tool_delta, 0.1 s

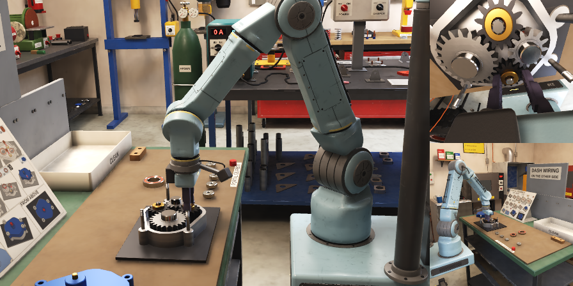R -77 487 1092, -1 100 0, 12 0 99, 32. Base. Camera 563, -1 30 95, 100 3 0

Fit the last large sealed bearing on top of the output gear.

R500499496500500500508 B500500500
